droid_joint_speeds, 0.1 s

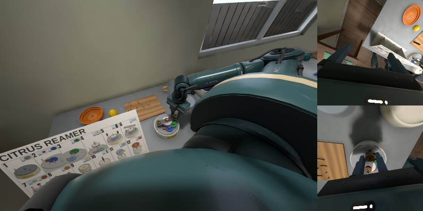R joints 23 89 -49 129 -107 70 130, 289 -363 904, 0 1 -100, -100 -4 0, 31. L joints 114 45 -86 72 -79 115 -150, 505 314 1252, 0 0 -100, 0 -100 0, 110. Torso joints 455. Base. Head -42 48. Camera 88 -53 1381, 50 -45 -74, -67 -74 0

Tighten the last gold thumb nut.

[-0.03, 0.01, 0.02, -0.03, 0.07, -0.04, -2.14, 0.65, 0.00, 0.00, 0.00, 0.00, 0.00, 0.00, 0.00, 0.00, 0.000, 0.000, 0.000, 0.00, 0.00, 0.00]
